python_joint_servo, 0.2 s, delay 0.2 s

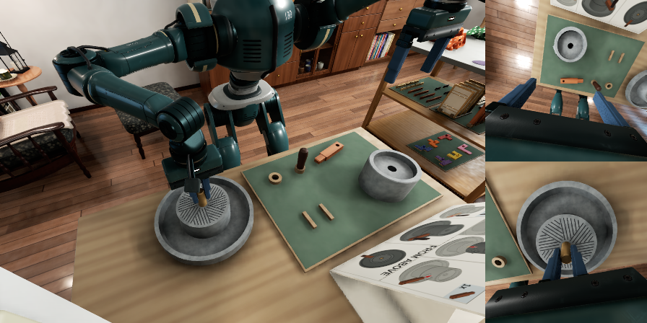R joints 95 68 -96 102 -89 87 -146, 445 -357 110, 1 1 -100, 0 -100 -1, 18. L joints 125 29 -105 81 -61 98 -130, 487 148 319, 0 0 -100, 0 -100 0, 110. Torso joints 347. Base. Camera 780 -402 535, -65 30 -70, 43 90 -2
right.servo_j([1.653, 1.193, -1.682, 1.786, -1.545, 1.517, -2.550])
right.gripper.move(0.018)
left.servo_j([2.177, 0.512, -1.829, 1.419, -1.063, 1.705, -2.269])
left.gripper.move(0.110)
torso.move(0.347)
base.move(0.000, 0.000, 0.000)

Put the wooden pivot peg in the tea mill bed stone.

right.servo_j([1.633, 1.194, -1.689, 1.787, -1.557, 1.496, -2.551])
right.gripper.move(0.000)
